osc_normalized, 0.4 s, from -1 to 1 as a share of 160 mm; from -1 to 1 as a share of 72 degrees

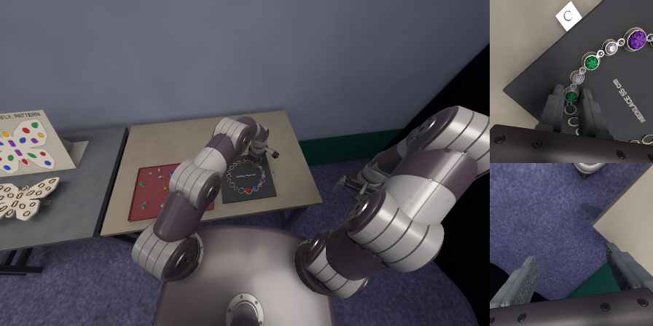R 326 -391 137, 0 1 -100, 43 91 0, 94. L 526 -21 28, -1 1 -100, -80 60 1, 24. Base. Camera 13 3 797, 55 4 -83, 7 -100 0

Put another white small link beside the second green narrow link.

[0.000, 0.000, 0.000, 0.000, 0.000, 0.000, -1.00, -0.027, 0.035, 0.133, 0.001, 0.002, -0.007, 0.49, 0.000, 0.000, 0.000]
